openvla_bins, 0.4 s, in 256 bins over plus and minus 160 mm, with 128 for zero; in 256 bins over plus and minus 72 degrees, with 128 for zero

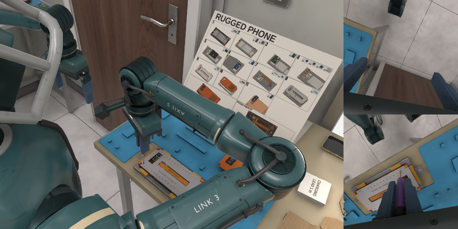R -72 75 714, -3 73 68, -52 -60 62, 14. L -278 -67 815, -4 73 68, -84 -39 37, 110. Base. Camera 1495, 3 -73 -68

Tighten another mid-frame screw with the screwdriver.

128 129 129 130 74 78 0 128 128 128 128 128 128 255 128 128 128
